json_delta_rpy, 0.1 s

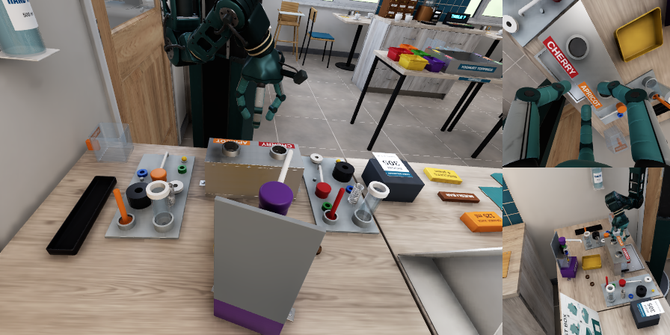R 126 257 211, 4 1 -100, 83 -56 2, 45, tips 0 -36 152, 25 15 153, -24 14 153. Base. Camera 644 495 505, -71 -32 -62, -48 87 10

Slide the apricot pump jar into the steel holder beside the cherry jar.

{"arm": {"position": {"x": 20.4, "y": -11.4, "z": 3.0}, "rotation": {"roll": 0.0, "pitch": 0.4, "yaw": -7.0}, "grip": 0.21, "thumb": {"thumb_x": 0.0, "thumb_y": 3.7, "thumb_z": 0.0}, "index": {"index_x": 1.9, "index_y": 1.2, "index_z": 0.1}, "middle": {"middle_x": 3.1, "middle_y": -1.8, "middle_z": 0.1}}}
